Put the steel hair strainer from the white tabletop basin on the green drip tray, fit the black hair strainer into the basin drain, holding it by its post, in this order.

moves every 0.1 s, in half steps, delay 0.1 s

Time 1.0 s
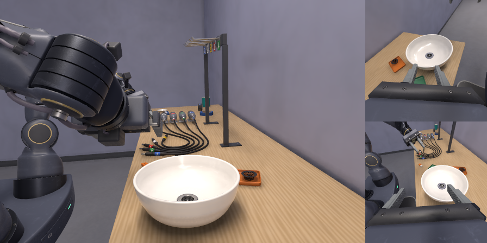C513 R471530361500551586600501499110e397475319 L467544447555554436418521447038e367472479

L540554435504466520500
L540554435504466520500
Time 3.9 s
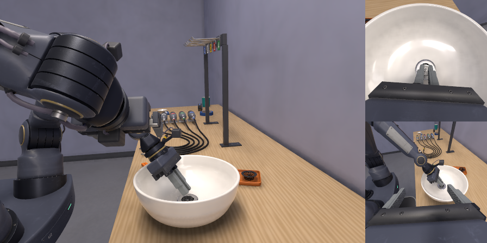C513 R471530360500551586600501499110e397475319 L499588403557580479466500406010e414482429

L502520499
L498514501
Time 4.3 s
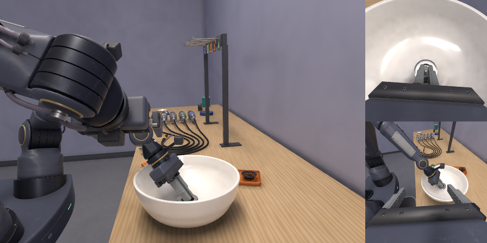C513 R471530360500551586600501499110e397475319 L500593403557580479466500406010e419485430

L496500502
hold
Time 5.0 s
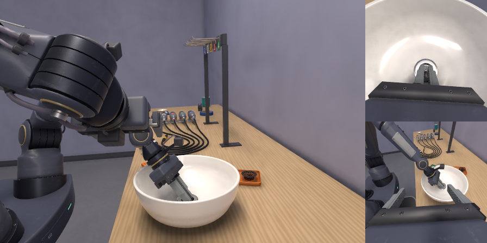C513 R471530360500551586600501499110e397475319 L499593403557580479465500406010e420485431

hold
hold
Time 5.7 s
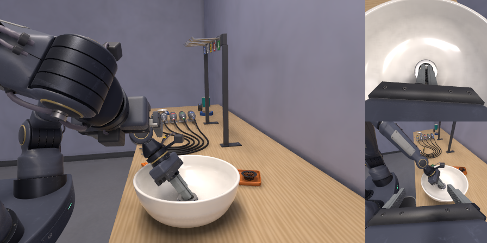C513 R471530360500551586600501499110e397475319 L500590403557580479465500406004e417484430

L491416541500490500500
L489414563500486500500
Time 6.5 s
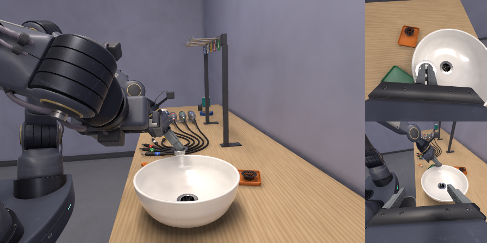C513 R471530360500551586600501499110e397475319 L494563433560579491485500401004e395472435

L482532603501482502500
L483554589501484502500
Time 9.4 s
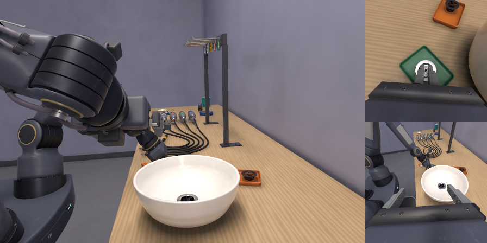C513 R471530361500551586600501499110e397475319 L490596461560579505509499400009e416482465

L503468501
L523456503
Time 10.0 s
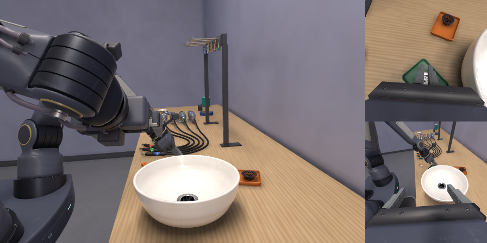C513 R471530361500551586600501499110e397475319 L499586462561579504507500400009e414479454

L598486490501506497500e553538471
L595492484499506498500
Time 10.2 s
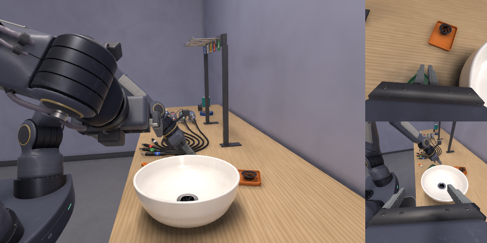C513 R471530360500551586600501499110e397475319 L510584461561579503505500400009e419482450

L594494476498506496500
L594498471500506496500
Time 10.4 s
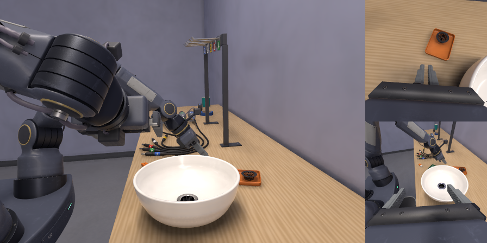C513 R471530361500551586600501499110e397475319 L521583459562579502503500400009e425487446

L593500468
L588504461501504497500
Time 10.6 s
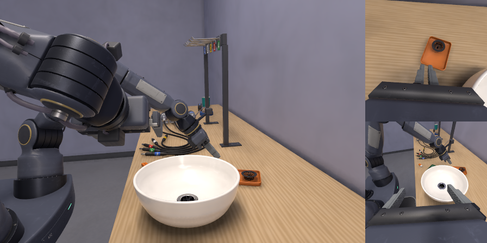C513 R471530360500551586600501499110e397475319 L531583456562578501501500400009e431493442

L577508457501504497500
L559518465499504498500
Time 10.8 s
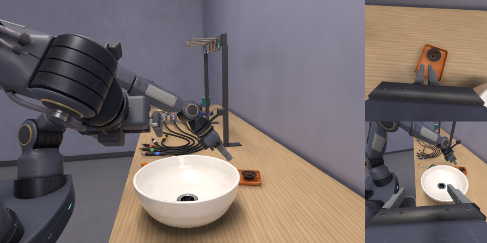C513 R471530360500551586600501499110e397475319 L541583452563578500499500400009e437500438

L536524476
L516516491
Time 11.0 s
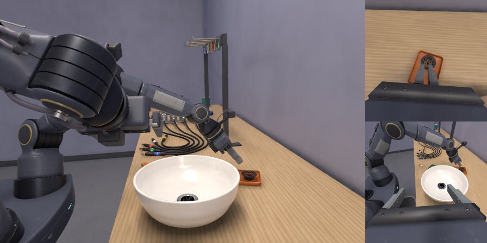C513 R471530360500551586600501499110e397475319 L548585447563578499498501400009e441507435

L503504497
hold
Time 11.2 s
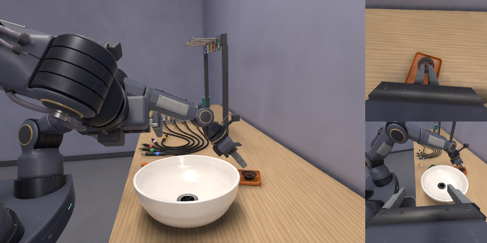C513 R471530360500551586600501499110e397475319 L551588446563578499498500400009e443510435

L498498501499500498500
hold
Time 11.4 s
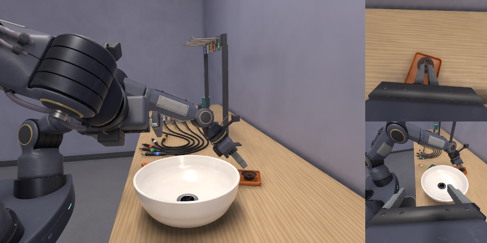C513 R471530360500551586600501499110e397475319 L551588446563578499498500400009e443510435

hold
L512506502
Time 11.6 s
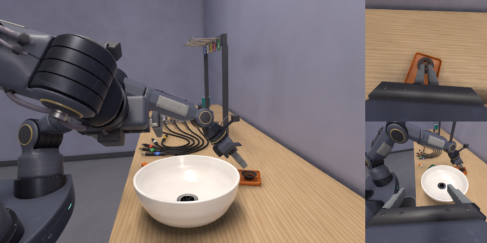C513 R471530360500551586600501499110e397475319 L551588446564577499498500400009e443510435

L525514503
L525522503
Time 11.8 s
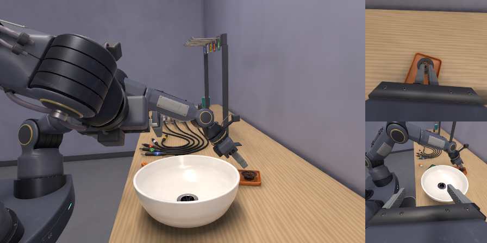C513 R471530360500551586600501499110e397475319 L552588446564577499498500400009e443511435

L516526502
L507522501
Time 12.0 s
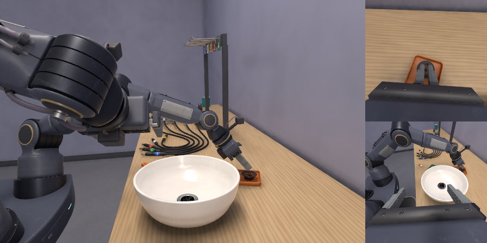C513 R471530360500551586600501499110e397475319 L555591446563577499498500400009e446516435

L501518502
L498514501
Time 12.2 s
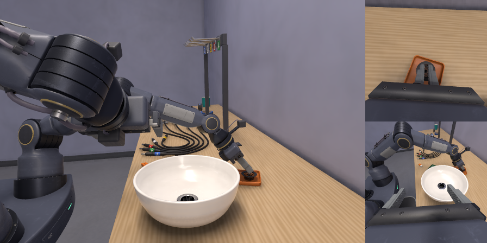C513 R471530360500551586600501499110e397475319 L556594446563577499498500400009e447518436

L498510501
hold
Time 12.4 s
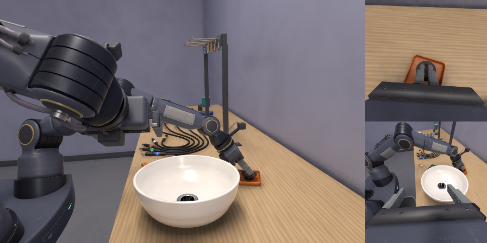C513 R471530360500551586600501499110e397475319 L556596446564577499498500400009e447519436

hold
hold
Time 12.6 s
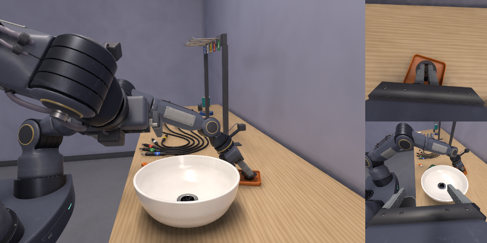C513 R471530360500551586600501499110e397475319 L556596446564577499498500400009e448520436

L498498501500502500491
hold
hold
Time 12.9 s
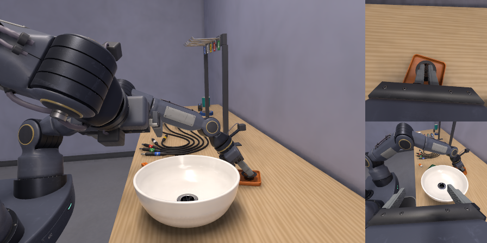C513 R471530360500551586600501499110e397475319 L556596446563577498497500400009e448520436

hold
hold
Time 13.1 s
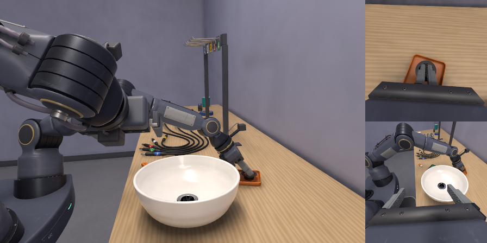C513 R471530360500551586600501499110e397475319 L556596446563577498497500400005e448520436

hold
L496490502
L496476502
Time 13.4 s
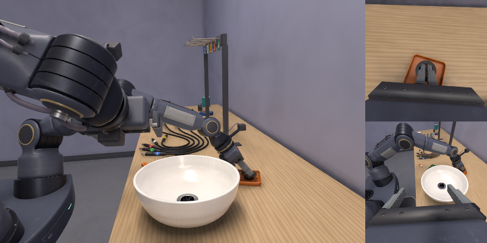C513 R471530360500551586600501499110e397475319 L556596446563577498497500400005e448520436

L490456496
L479436487499504498500
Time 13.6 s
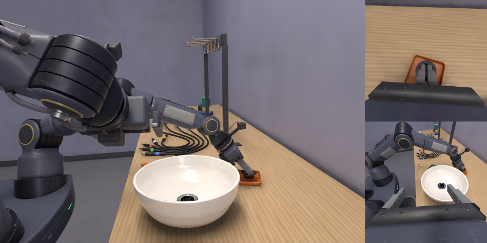C513 R471530360500551586600501499110e397475319 L556594446563577498497500400005e447518436

L467420479500506500500
L456414473500508500500
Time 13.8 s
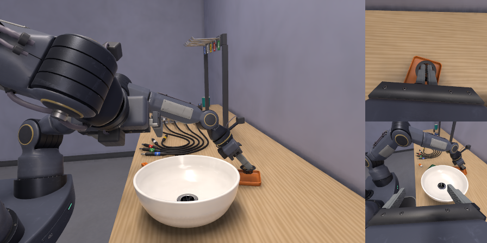C513 R471530360500551586600501499110e397475319 L554588445564577497496500400005e444513435

L445420467500510500500
L436428462500510500500
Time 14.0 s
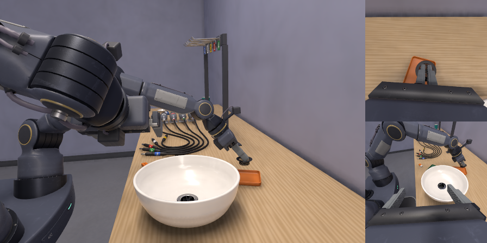C513 R471530360500551586600501499110e397475319 L550578442564577495493500400005e439505434

L429436454500510500500
L423452450501512502500
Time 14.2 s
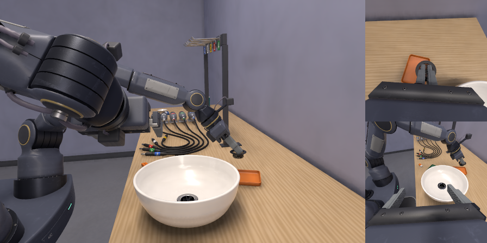C513 R471530360500551586600501499110e397475319 L543570437564576493489500401005e432496433

L417468446501512502500
L411482444500512500500
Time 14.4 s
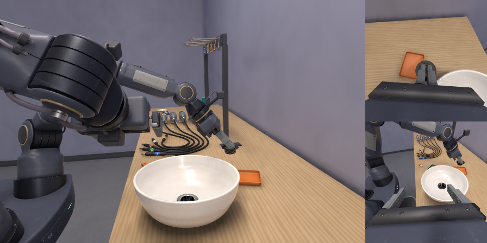C513 R471530360500551586600501499110e397475319 L535565432564577490485500401005e425490432

L412498446500512500500
L411512444501512502500
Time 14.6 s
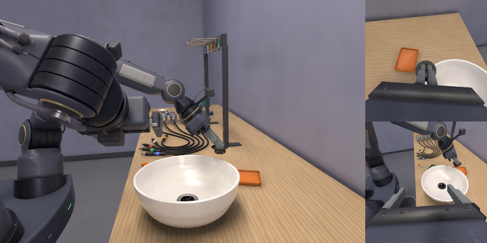C513 R471530360500551586600501499110e397475319 L525562425563576488480500402005e417484431

L416526444501512502500
L419540447500512500500
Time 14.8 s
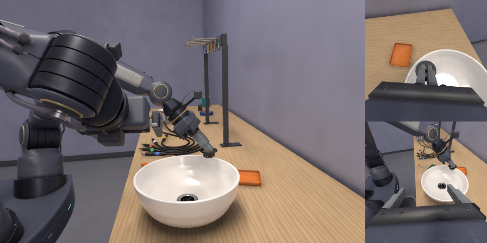C513 R471530360500551586600501499110e397475319 L516564419562577485476501403005e411480430

L423554452500510500500
L432564457498510501500
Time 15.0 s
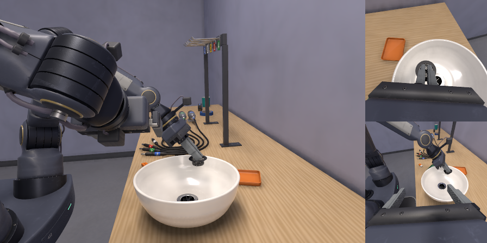C513 R471530360500551586600501499110e397475319 L507568413562577482471501404005e407478431

L445566467498508501500
L464560481500506500500
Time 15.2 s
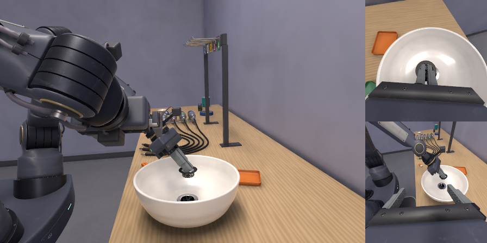C513 R471530360500551586600501499110e397475319 L499575408561577480468501405005e407477432

L480542489
hold
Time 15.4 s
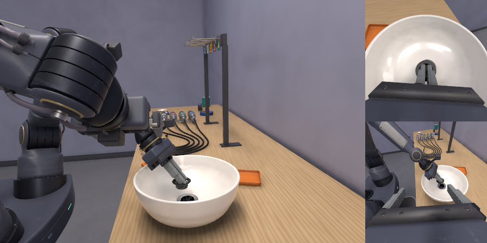C513 R471530360500551586600501499110e397475319 L495582406560577479466501406005e410478434

hold
hold
